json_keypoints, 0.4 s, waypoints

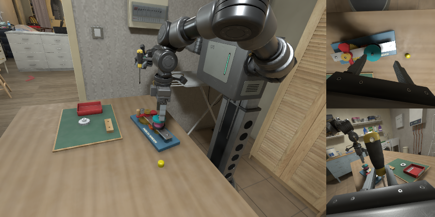R 479 -250 228, 45 89 -6, 89 -45 -1, 26. L 478 166 141, 0 0 -100, 18 98 0, 76. Base. Camera 673 699 462, -32 -82 -47, -94 32 8
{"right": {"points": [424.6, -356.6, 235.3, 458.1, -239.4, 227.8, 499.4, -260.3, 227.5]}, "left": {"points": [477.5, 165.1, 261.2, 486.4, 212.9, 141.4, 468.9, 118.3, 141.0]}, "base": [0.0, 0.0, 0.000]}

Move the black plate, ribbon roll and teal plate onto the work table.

{"right": {"points": [424.7, -356.7, 235.4, 470.0, -245.4, 227.8, 487.8, -254.4, 227.7]}, "left": {"points": [470.9, 139.9, 215.9, 483.1, 185.8, 95.6, 457.8, 93.0, 96.1]}}
